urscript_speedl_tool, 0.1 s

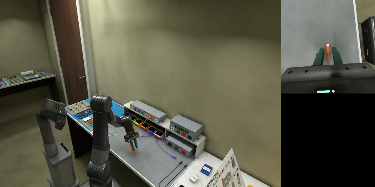R -32 960 1039, 27 92 -29, -72 0 -69, 24. Base. Camera 1013, 0 43 90, 100 -1 0

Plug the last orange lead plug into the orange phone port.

speedl(in_tool([-0.015, -0.002, 0.033, 0.00, 0.00, 0.00]), a=5)
rq_move(200)
set_base([0.000, 0.000, 0.00])
